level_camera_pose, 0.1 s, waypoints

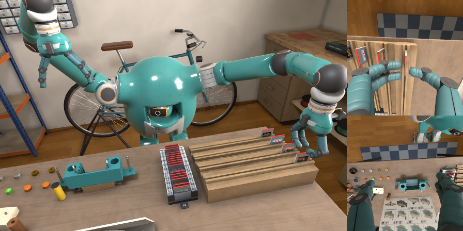R -359 273 648, 0 100 0, 99 0 17, 126, tips 0 -75 146, 12 74 147, -12 74 147. L 366 476 493, -1 100 0, 16 0 -99, 14, tips 0 16 129, 12 -15 130, -12 -15 130. Base. Camera 598, -3 55 83, 100 6 0
R410568412500600500599500517126t500500500i500500500m500500500 L592619373499600500516500401014t500500500i500500500m500500500 B500500500

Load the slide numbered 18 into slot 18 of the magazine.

Li500499500m500501500
